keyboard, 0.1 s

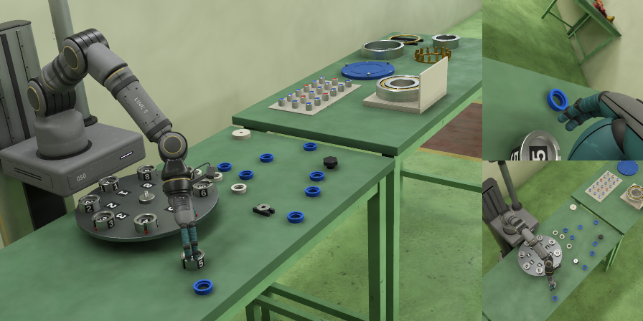R -176 734 1213, 0 100 1, 11 1 -99, 68, tips 13 -1 105, 20 80 106, 6 80 106. Base. Camera 783, -4 41 91, 100 9 0

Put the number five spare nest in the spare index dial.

-
